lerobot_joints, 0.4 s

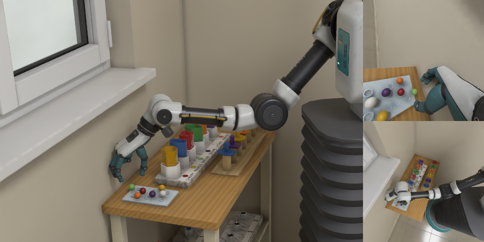R joints 38 -6 63 -1 -62 -19, 646 -171 61, 4 -13 -99, 95 31 0, 53, tips 15 13 124, 24 80 125, 6 81 125, -10 41 66, -22 39 59. Torso joints 393. Base. Camera 576 1447 809, -5 -94 -34, -100 7 -5
{"j1.pos": 37.7, "j2.pos": -6.0, "j3.pos": 62.7, "j4.pos": -1.3, "j5.pos": -62.1, "j6.pos": -18.8, "grip.pos": 55, "thumb_x.pos": 15.3, "thumb_y.pos": 12.9, "thumb_z.pos": 124.5, "index_x.pos": 23.9, "index_y.pos": 80.5, "index_z.pos": 125.3, "middle_x.pos": 6.5, "middle_y.pos": 80.5, "middle_z.pos": 125.4, "ring_x.pos": -9.9, "ring_y.pos": 40.6, "ring_z.pos": 65.6, "little_x.pos": -21.6, "little_y.pos": 39.1, "little_z.pos": 59.4, "t1.pos": 393.1, "forward.pos": 0.0, "left.pos": 0.0, "turn_left.pos": 0.0}

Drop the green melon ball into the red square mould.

{"j1.pos": 37.3, "j2.pos": -5.7, "j3.pos": 59.3, "j4.pos": -1.1, "j5.pos": -58.4, "j6.pos": -18.8, "grip.pos": 31, "thumb_x.pos": 15.4, "thumb_y.pos": 23.1, "thumb_z.pos": 124.6, "index_x.pos": 23.9, "index_y.pos": 69.2, "index_z.pos": 125.4, "middle_x.pos": 6.5, "middle_y.pos": 69.3, "middle_z.pos": 125.5, "ring_x.pos": -9.9, "ring_y.pos": 40.6, "ring_z.pos": 66.6, "little_x.pos": -20.6, "little_y.pos": 39.1, "little_z.pos": 59.4, "t1.pos": 393.1, "forward.pos": 0.0, "left.pos": -0.1, "turn_left.pos": 0.0}
